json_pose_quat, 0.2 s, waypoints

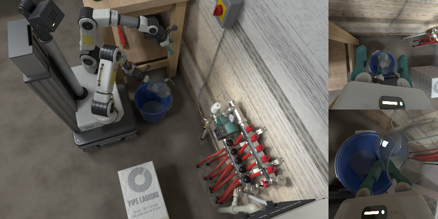R 391 39 391, 62 -27 -73, 42 -68 60, 4. L 523 55 705, 54 -15 -83, -26 -97 0, 72. Camera 174 -757 1705, 17 40 -90, 95 -31 4
{"right": {"position": [0.391, 0.039, 0.391], "rotation": [0.248, 0.877, 0.313, 0.267], "gripper": 0.004}, "left": {"position": [0.523, 0.055, 0.705], "rotation": [0.040, 0.948, -0.125, 0.290], "gripper": 0.072}}

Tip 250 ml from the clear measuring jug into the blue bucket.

{"right": {"position": [0.393, 0.038, 0.378], "rotation": [0.288, 0.834, 0.279, 0.379], "gripper": 0.000}, "left": {"position": [0.523, 0.056, 0.704], "rotation": [0.039, 0.949, -0.121, 0.288]}}
